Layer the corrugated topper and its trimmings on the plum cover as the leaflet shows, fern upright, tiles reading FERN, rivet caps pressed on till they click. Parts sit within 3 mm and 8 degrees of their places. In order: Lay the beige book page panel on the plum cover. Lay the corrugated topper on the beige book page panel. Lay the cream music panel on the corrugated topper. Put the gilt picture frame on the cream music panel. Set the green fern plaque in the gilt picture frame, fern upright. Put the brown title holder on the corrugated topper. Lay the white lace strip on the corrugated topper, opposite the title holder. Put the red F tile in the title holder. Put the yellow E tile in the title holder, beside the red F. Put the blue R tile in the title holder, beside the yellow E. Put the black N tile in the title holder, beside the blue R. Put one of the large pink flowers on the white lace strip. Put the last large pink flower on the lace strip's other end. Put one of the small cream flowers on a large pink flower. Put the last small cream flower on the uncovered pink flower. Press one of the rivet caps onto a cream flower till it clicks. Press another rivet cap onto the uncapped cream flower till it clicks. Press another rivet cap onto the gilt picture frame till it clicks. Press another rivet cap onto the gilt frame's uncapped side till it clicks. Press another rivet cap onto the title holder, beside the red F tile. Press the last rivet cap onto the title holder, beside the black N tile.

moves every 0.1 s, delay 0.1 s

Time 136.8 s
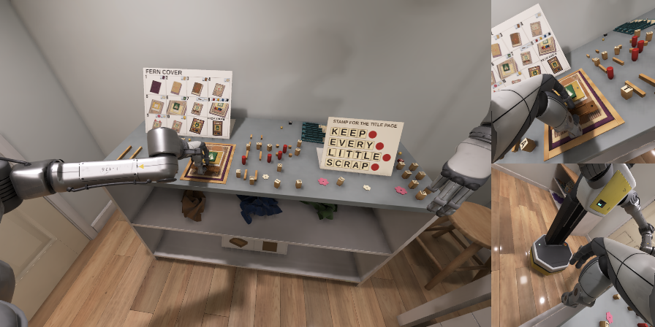C541 R618594326500600500421500439062t512512634i526590636m507590635r489543571e650536260 L461624386523597503490506401006t517465623i518433624m507452568r489454561e372568309 E508541

L499503500
L500502499
L500503499
hold
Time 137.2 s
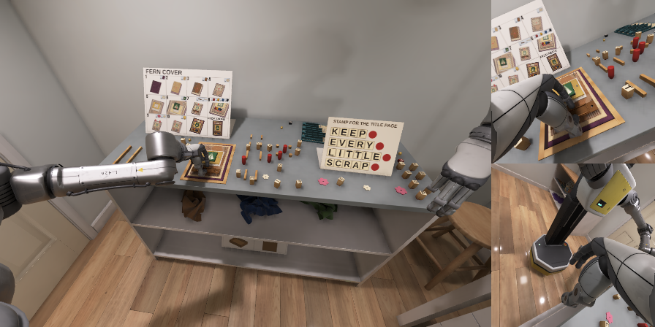C541 R618593326500600500421500439062t512512634i526590636m507590635r489543571e650536260 L461626387526596503490505401006t517465623i518433624m507452568r489454561e372570308 E508541

L500502499
L500503499
L500503499
Lt500493498m500499499r500499499
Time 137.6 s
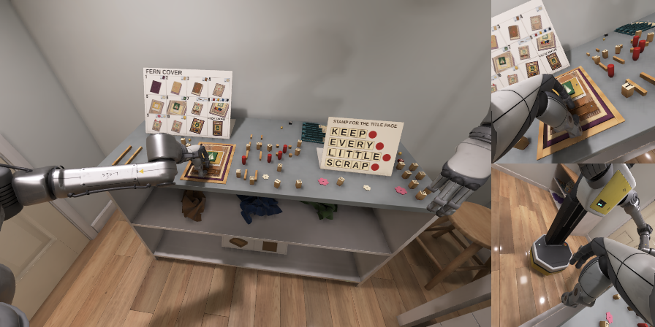C541 R618593326500600500421500439062t512512634i526590636m507590635r489543571e650536260 L461627387526596503490505401006t517465623i518433624m507452568r489454561e372571308 E508541

Lt500493498
Lt500493498
Lt500493497
Lt500495498i501506498
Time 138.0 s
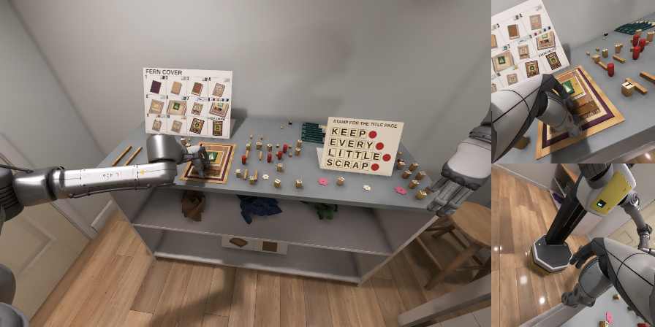C541 R618593326500600500421500439062t512512634i526590636m507590635r489543571e650536260 L461628387526596503490505401007t517465623i518433624m507451567r489453560e372571308 E508541

Lt500498499i500502499
Lt500501500i500499500
hold
Lt500501500i500498500
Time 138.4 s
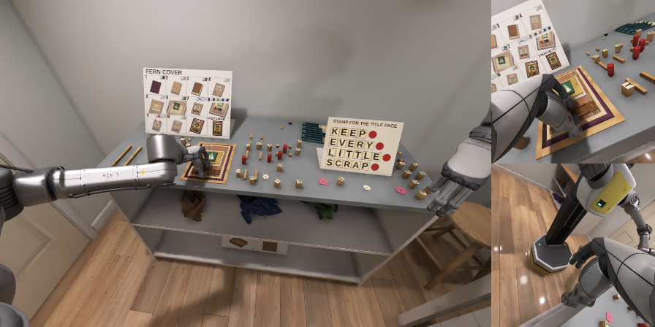C541 R618593326500600500421500439062t512512634i526590636m507590635r489543571e650536260 L461628387526596503490505401008t517466622i518432624m507451567r489453560e372571308 E508541

L499500499t499504500i499497500m500501504r500502504
Lt499507500i499494500m500502508r500501505
Lm500502508r500501506
Lm500501507r500501506
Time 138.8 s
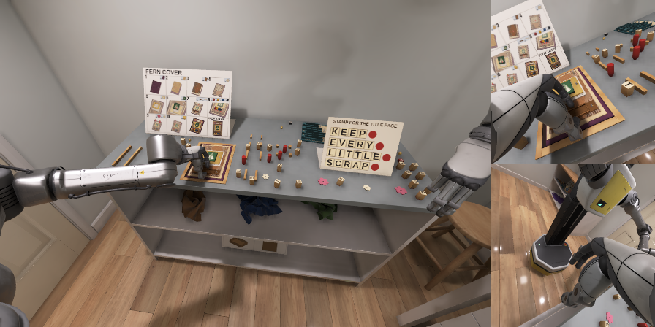C541 R618593326500600500421500439062t512512634i526590636m507590635r489543571e650536260 L461628387526596503490505401014t516471622i517427624m507453573r489455564e372571308 E508541

Lm500500505r500501505
L500498499t500501500r500501504
L500496499
L499494499m500500501
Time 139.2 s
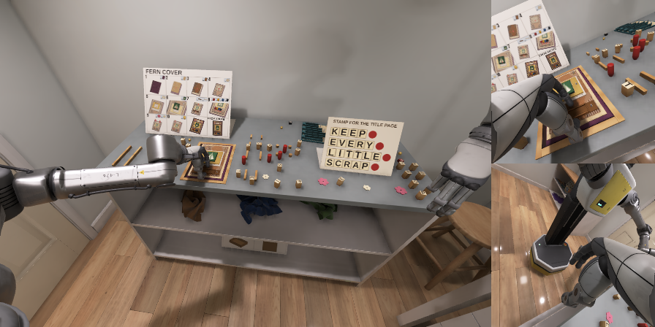C541 R618593326500600500421500439062t512512634i526590636m507590635r489543571e650536260 L461628387526596503490505401017t516473622i517426624m507453579r489456570e372571308 E508541

L499491499
L499487498
L493481497
L484477494
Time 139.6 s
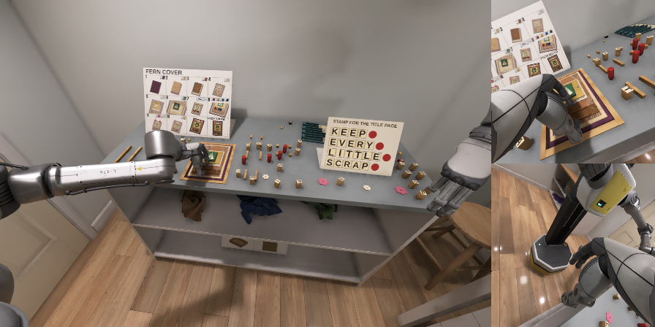C541 R618594326500600500421500439062t512512634i526590636m507590635r489543571e650536260 L460624386527596503490505401017t516473622i517426624m507453580r489456571e371569308 E508541

L468475489500500502500e480468483
L453476484500500504500
L443477481499501506500
L439478479499501507500
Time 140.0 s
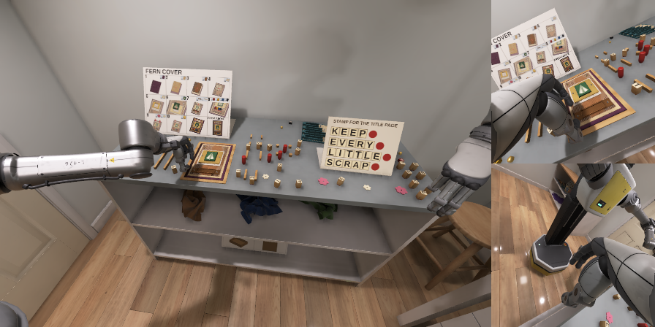C541 R618593326500600500421500439062t512512634i526590636m507590635r489543571e650536260 L445614382523597503490505401017t516473622i517426624m507453580r489456571e363557300 E508541

L438478479499501508500
L438478479498501509500
L439478480498501509500
L439478480499501509500
